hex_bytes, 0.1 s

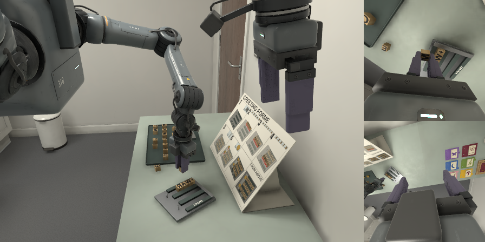R 143 165 365, 15 99 -1, 5 -1 -100, 94. L -15 621 843, -4 100 5, 68 7 -73, 21. Base. Camera 697, -1 45 89, 100 2 0

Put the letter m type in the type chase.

80080080080080080000073586B7F082C807853DE9800800800
